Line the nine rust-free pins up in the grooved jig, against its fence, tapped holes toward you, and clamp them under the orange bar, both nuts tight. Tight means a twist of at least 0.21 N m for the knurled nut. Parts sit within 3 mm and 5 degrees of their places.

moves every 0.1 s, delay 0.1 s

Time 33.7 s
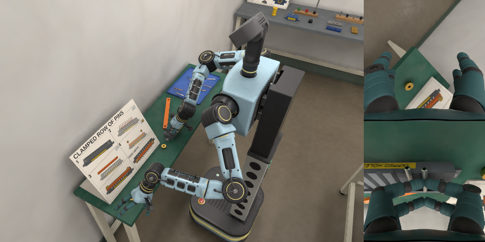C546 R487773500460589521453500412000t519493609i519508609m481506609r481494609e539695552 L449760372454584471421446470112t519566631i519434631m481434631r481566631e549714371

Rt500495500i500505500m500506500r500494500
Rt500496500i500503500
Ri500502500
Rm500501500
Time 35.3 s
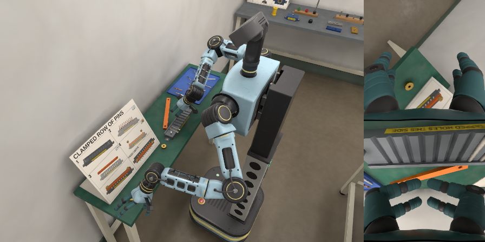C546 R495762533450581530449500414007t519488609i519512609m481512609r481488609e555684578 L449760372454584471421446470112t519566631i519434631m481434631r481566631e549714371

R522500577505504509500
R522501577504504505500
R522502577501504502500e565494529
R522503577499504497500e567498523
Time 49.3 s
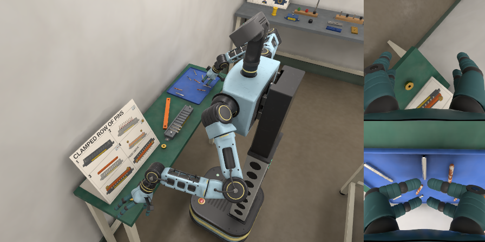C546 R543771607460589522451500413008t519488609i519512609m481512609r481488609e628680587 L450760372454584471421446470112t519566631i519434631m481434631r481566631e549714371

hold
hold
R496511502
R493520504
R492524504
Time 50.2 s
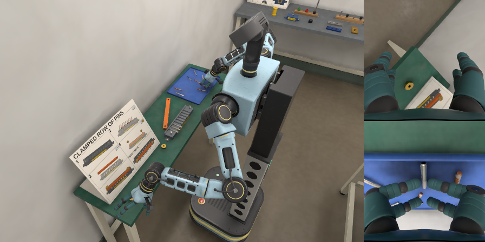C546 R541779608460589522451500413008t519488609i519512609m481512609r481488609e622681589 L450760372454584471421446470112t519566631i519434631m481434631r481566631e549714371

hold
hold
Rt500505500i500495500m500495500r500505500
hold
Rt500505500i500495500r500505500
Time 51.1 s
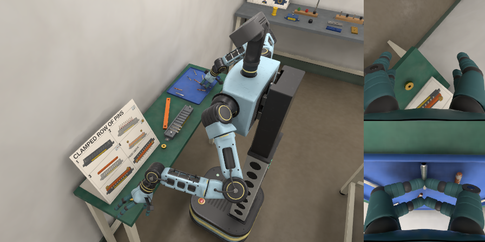C546 R541779608460589522451500413000t519493609i519508609m481506609r481493609e622681589 L450760372454584471421446470112t519566631i519434631m481434631r481566631e549714371

Rt500504498i500495497m500496498r500504497
Rm500496498r500504498
R500496499i500494498m500495498r500505498
R499492497t500504497i500493496m500495497r500505497
R495486491t500504497i500494496
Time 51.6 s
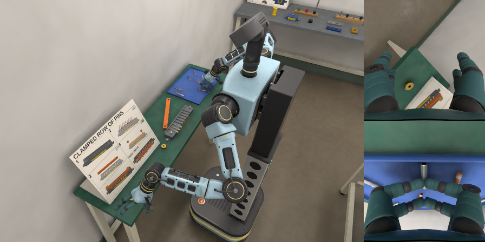C546 R541778608460589522451500413000t519493609i519508610m481506608r481494608e622681589 L450760372454584471421446470112t519566631i519434631m481434631r481566631e549714371

R491481482m500496497
R484477468
R479477457
R475478449
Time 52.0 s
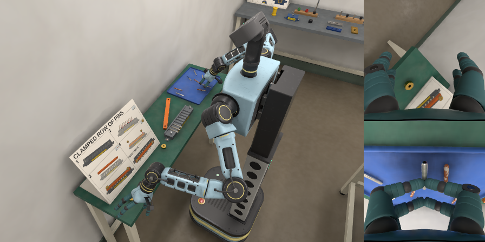C546 R539774603460589522451500413000t519493609i519507610m481506608r481494608e623681589 L450760372454584471421446470112t519566631i519434631m481434631r481566631e549714371

R474481445i500493494m500495496r500506496
R473483444500499500500t500505496i500491493m500494495r500507495
R473485443t500504497i500494495m500496497r500504497
R472486443r500504497
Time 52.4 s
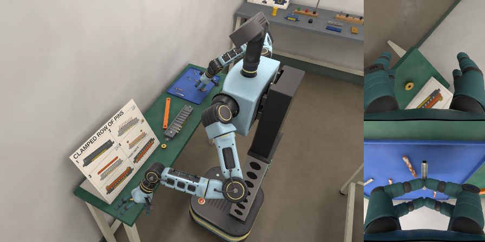C546 R530767587460589522451500413000t519493609i519507610m481505608r481494608e617681591 L450760372454584471421446470112t519566631i519434631m481434631r481566631e549714371

R472488442e451505506
R472490442e445506503
R472491442e440506499
R472492442
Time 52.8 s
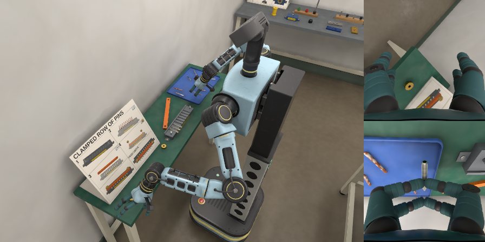C546 R521763569460589522452500412000t519493609i519507610m481506608r481494608e602683593 L450760372454584471421446470112t519566631i519434631m481434631r481566631e549713371

R473493441
R473495441
R472496441
R472497441
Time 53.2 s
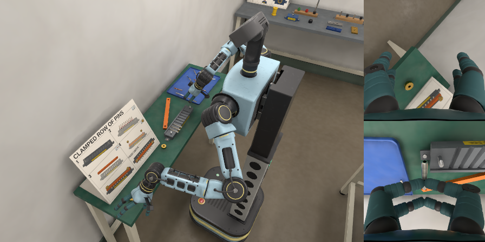C546 R512761551460589522452500412000t519493609i519507610m481506608r481494608e583686591 L449760372454584471421446470112t519566631i519434631m481434631r481566631e549714371

R473499441
R473501441500499501500e444513464
R474504442i500492494m500495496r500505496
R475508447t500505497m500494496r500507496
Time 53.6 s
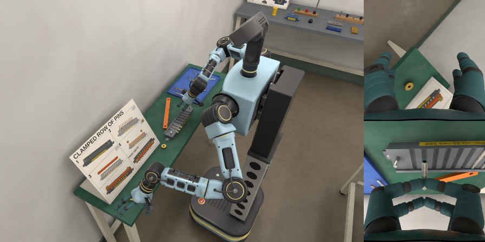C546 R502761533461589522452501412000t519493609i519507610m481506608r481494608e564691582 L449760372454584471421446470112t519566631i519434631m481434631r481566631e549714371

R479511454499499500500t500506496i500490492m500493495r500508494
R485513467i500489491m500492494
R492513480t500507495i500488490m500491493r500509493
R497510491m500490493
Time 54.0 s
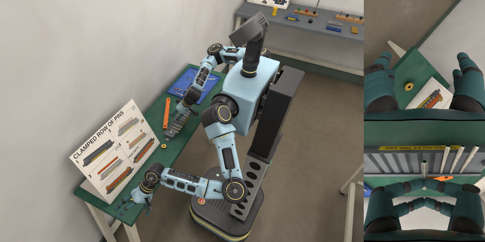C546 R494764517461589522453501412000t519493609i519507610m481505608r481494608e551696571 L449760372454584471421446470112t519566631i519434631m481434631r481566631e549714371

hold
Rt500505496i500491493m500494496r500506495
Rt500504498i500493495m500496498r500504497
hold
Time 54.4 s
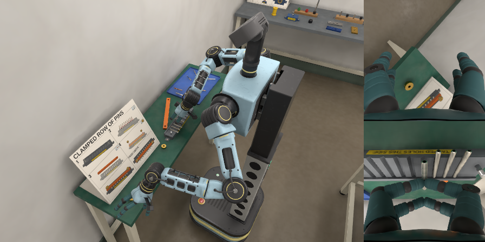C546 R493767515460589521453500412000t519493609i519507610m481505608r481494608e550698568 L449760372454584471421446470112t519566631i519434631m481434631r481566631e549714371

hold
hold
hold
R502499501
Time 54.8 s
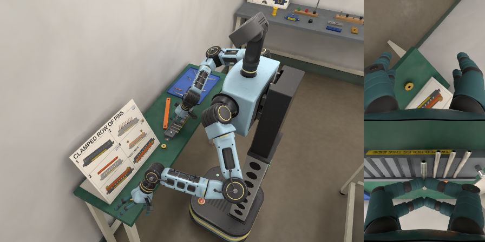C546 R493767515460589521453500412000t519493610i519507610m481505609r481494609e550698568 L449760372454584471421446470112t519566631i519434631m481434631r481566631e549714371

hold
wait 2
R501509501
R501517501
R501520501
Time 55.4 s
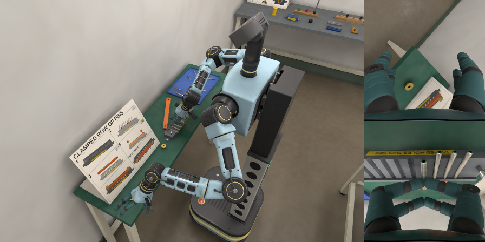C546 R493769515461589521453500412000t519493610i519507610m481505609r481494609e550699568 L449760372454584471421446470112t519566631i519434631m481434631r481566631e549714371

R501515501
R499509501t500504497
R498504502
hold
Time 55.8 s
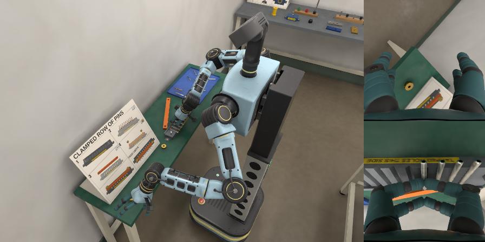C546 R493773516460589521453500412000t519493610i519507610m481505609r481494609e551701567 L449760372454584471421446470112t519566631i519434631m481434631r481566631e549714371

hold
hold
Rt500503497i500495496m500497497r500504497
Rt500501499i500498499m500499499r500501499
Rt500499500i500501500m500501500r500499500
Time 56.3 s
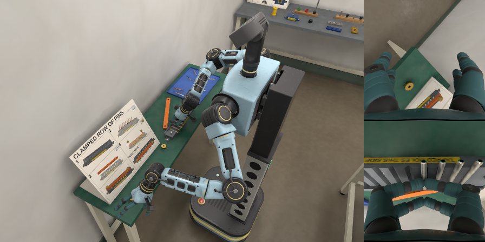C546 R493773516460589521453500412000t519493610i519507609m481506609r481494609e551701567 L449760372454584471421446470112t519566631i519434631m481434631r481566631e549714371

R500500501t500497500i500504500m500503500r500497500
Rt500494500i500506500m500505500r500495500
Rt500495500i500504500m500505500
Rt500498500
